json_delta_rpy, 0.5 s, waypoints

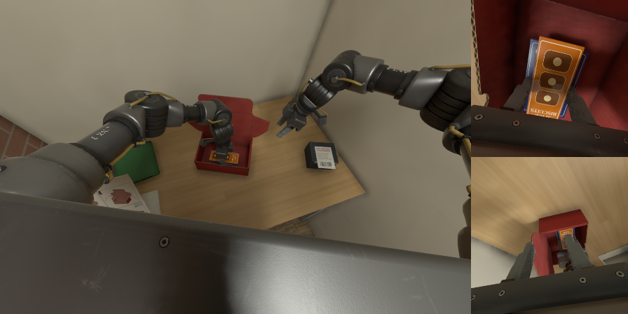R 581 -107 1009, 0 38 -93, -100 0 0, 50. L 531 120 816, 0 0 -100, 100 -1 0, 56. Base. Head 8 60. Camera 116 9 1564, 49 7 -87, 14 -99 0

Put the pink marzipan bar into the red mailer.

{"right": {"position": {"x": -0.3, "y": -0.1, "z": 0.1}}, "left": {"position": {"x": 0.5, "y": 0.2, "z": -2.7}, "rotation": {"roll": 0.1, "pitch": -0.5, "yaw": 0.6}, "grip": 0.66}}
